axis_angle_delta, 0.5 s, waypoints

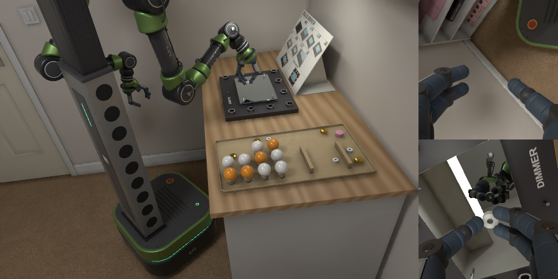R 493 -235 907, 0 -2 -100, -57 82 -1, 10, tips 0 -14 146, 12 14 146, -12 13 146. L 164 220 790, 39 0 -92, -92 0 -39, 46, tips 0 32 145, 12 -31 147, -12 -30 147. Base. Camera -439 -1171 1594, 46 65 -61, 75 -65 -12

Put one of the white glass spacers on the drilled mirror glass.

right position: 5.8 12.7 -1.0; rotation: 0.04 0.01 1.00 18.0; gripper: 0.0; thumb: 0.0 0.3 -0.2; index: 0.0 -0.2 -0.1; middle: 0.0 -0.3 0.0
left position: 0.0 0.0 0.0; gripper: 4.6; thumb: 0.0 0.1 0.0; index: 0.0 0.0 0.0; middle: 0.0 0.0 0.0
base: 0.0 0.0 0.0
